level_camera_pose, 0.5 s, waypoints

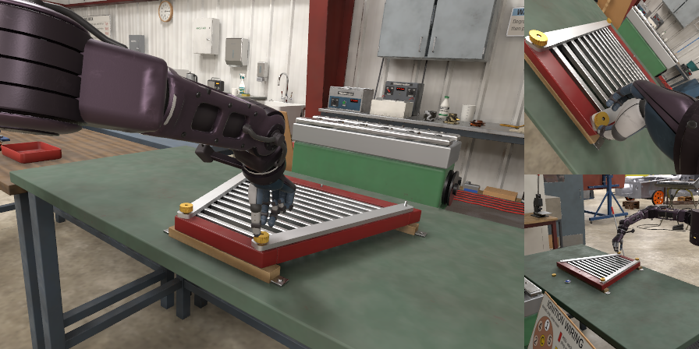R 17 245 565, -1 100 0, 36 1 93, 35, tips 12 15 104, 20 63 105, 5 63 105, -8 34 55, -18 33 49. Base. Camera 335, 2 27 96, 100 -7 0
R504561391499600500536501593035t500500500i500500500m500500500r500500500l500500500 B500500500

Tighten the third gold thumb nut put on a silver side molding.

R505561391500600500513500599035t500499500m500501500l501499501
